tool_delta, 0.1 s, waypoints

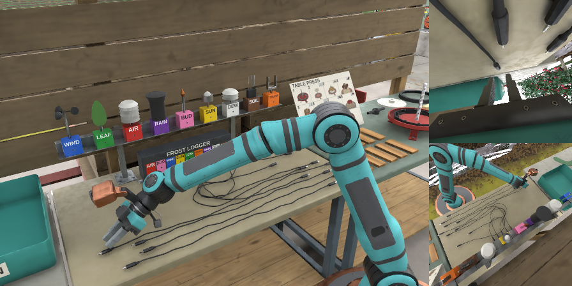R -352 725 816, -70 58 -42, 51 0 -86, 23. Camera 768, -2 44 90, 100 4 0

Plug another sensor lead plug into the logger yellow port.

R514498514501500501500
